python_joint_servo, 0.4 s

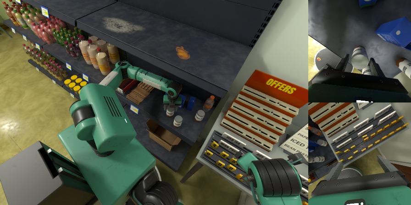R joints 131 85 -79 132 -73 113 -120, 357 -410 371, 41 -9 -91, -21 -98 0, 110. L joints 81 28 -83 108 83 -95 119, 526 64 77, 1 0 -100, 65 -76 0, 65. Torso joints 441. Base. Camera 39 -248 916, 43 41 -81, 71 -70 2
right.servo_j([2.288, 1.483, -1.372, 2.302, -1.272, 1.977, -2.090])
right.gripper.move(0.110)
left.servo_j([1.418, 0.495, -1.444, 1.876, 1.449, -1.659, 2.070])
left.gripper.move(0.065)
torso.move(0.441)
base.move(0.000, 0.000, 0.000)

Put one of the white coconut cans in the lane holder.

right.servo_j([2.287, 1.484, -1.373, 2.303, -1.273, 1.976, -2.090])
left.servo_j([1.422, 0.492, -1.446, 1.874, 1.454, -1.660, 2.072])
left.gripper.move(0.044)
